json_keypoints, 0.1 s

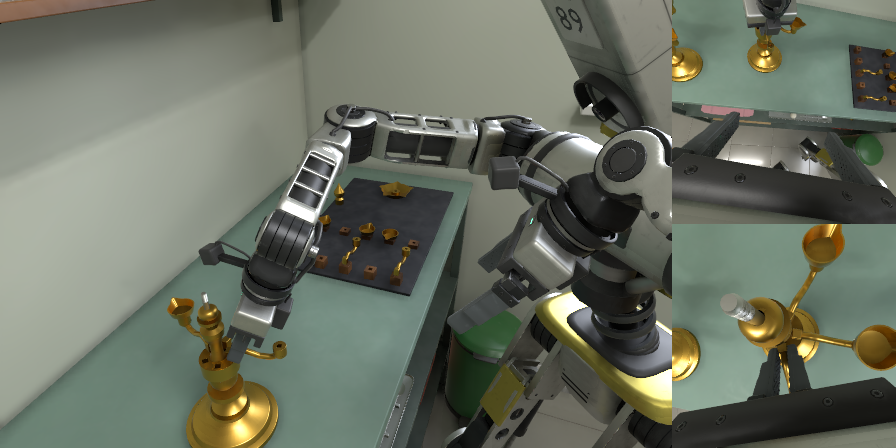R 582 -125 168, 39 -15 -91, -41 -91 -2, 11. L 313 47 326, 37 -44 -82, -76 -65 0, 110. Base. Camera 593 381 665, -27 -81 -52, -94 34 -3
{"right": {"points": [534.7, -106.6, 276.7, 588.0, -110.2, 168.1, 575.2, -138.9, 167.3]}, "left": {"points": [268.2, 99.6, 424.6, 263.6, 5.1, 326.2, 362.8, 89.1, 326.7]}, "base": [0.0, 0.0, 0.000]}

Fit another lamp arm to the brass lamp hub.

{"right": {"points": [530.6, -127.1, 276.8, 581.8, -123.8, 167.9, 578.5, -143.5, 167.6]}, "left": {"points": [268.4, 99.1, 424.9, 263.8, 4.7, 326.4, 362.9, 88.8, 327.0]}}
